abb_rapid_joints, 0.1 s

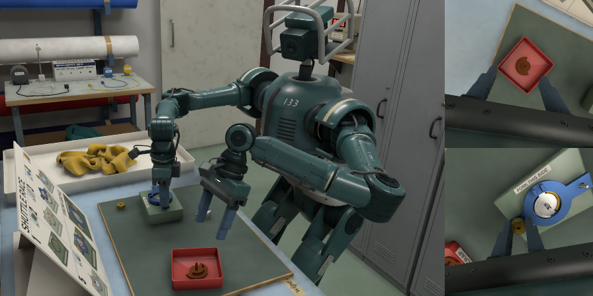R joints 87 6 -85 72 -94 93 93, 503 22 78, 0 1 -100, -47 -88 -1, 22. L joints 80 60 -66 111 -107 95 55, 495 289 152, 36 5 -93, 14 -99 0, 70. Torso joints 326. Base. Camera 847 957 659, -45 -80 -39, -88 48 3
T_ROB_R: MoveAbsJ [87.1,6.4,-84.7,71.7,-93.8,93.3,92.9], vmax, fine, tool0;
T_ROB_R: g_MoveTo 21.6;
T_ROB_L: MoveAbsJ [80.2,59.6,-65.7,110.7,-107.0,94.6,54.7], vmax, fine, tool0;
T_ROB_L: g_MoveTo 70.2;
Set_torso [326.3];
Set_base [0.0,0.0,0.0];

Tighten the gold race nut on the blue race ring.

T_ROB_R: MoveAbsJ [87.1,6.4,-84.7,71.4,-93.8,93.3,93.5], vmax, fine, tool0;
T_ROB_R: g_MoveTo 12.5;
T_ROB_L: MoveAbsJ [80.2,59.6,-65.8,110.7,-107.0,94.6,54.7], vmax, fine, tool0;
